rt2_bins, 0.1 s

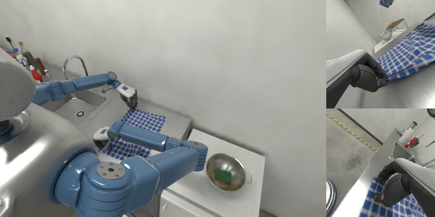R 411 158 100, 0 1 -100, 0 100 1, 42, tips 21 35 177, 34 98 178, 9 99 178, -14 57 94, -30 55 85. L 804 202 108, -1 -31 -95, 0 95 -31, 0, tips 22 -51 178, 36 -69 178, 12 -71 179, -14 -61 79, -31 -59 72. Camera -10 -437 1149, 63 29 -72, 45 -89 3

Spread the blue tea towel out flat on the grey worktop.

0 128 128 124 128 128 128 175 128 128 128 128 128 128 128 128 128 128 128 128 128 128 128 127 127 128 134 128 128 255 128 128 128 128 128 128 128 128 128 128 128 128 128 128 128
